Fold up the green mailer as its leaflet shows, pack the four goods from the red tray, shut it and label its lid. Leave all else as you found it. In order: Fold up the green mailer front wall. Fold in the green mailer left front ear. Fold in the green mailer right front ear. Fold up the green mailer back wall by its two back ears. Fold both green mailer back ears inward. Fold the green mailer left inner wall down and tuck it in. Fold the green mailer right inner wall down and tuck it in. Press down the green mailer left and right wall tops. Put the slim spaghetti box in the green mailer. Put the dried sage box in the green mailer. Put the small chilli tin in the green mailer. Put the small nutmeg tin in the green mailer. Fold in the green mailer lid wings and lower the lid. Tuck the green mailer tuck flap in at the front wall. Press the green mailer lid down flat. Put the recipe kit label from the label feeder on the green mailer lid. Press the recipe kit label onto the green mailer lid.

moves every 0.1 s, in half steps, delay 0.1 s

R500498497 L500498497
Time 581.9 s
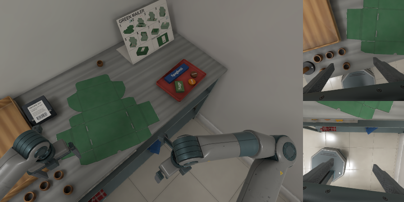C558 R533693287501600499582500557128e614646293 L421703292500600500582500558128e383648217

R500494497 L500494497
R500486497e499488501 L500486497e503490503
R500472497e497476503 L500472497e503478500
R499458496e497460503 L500458497e503462503
R499448496e497450503 L499448496e503452503
R499434496e497442503 L499434496e503442503
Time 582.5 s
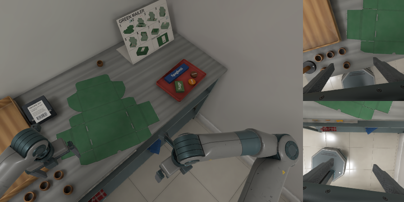C558 R533690287501600499582500557128e614642293 L422701292500600500582500558128e383645217

R500428497e496438501 L500428497e504436502
R500434497e497444503 L500436497e504442502
R499438499e497444503 L500440497e504446504
R499442499e497446503 L500444497e503448503
R499442499e497444503 L500442497e503446503
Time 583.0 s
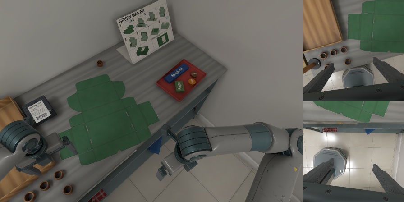C558 R533675286501600499582500557128e614630293 L422686292500600500582500558128e383632217

R499440496e499442501 L500440497e503444503
R499442496e499442501 L499442496e503444503
R499440496e499442501 L499440496e503444503
R500440497e499444501 L499440496e503444503
R500440497e499444501 L500442497e503444503
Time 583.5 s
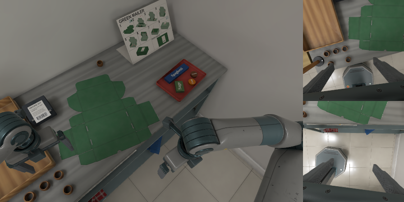C558 R533663287501600499582500557128e614617293 L422674292500600500582500558128e383619217

R500440497e499444501 L500440497e503444503
R499442496e499442501 L500442497e503444503
R499446496e499444501 L500444497e503446503
R499454496e500448500 L500454497e503452503
R500466497e500462500 L499466496e503466503
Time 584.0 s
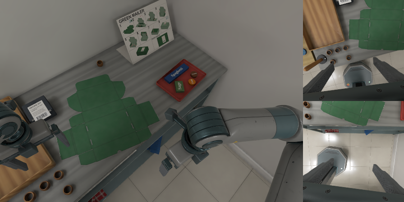C558 R533651287501600499582500557128e614605293 L422662292500600500582500558128e383607217

R500480497 Le501480501
hold
hold
L500496497
hold
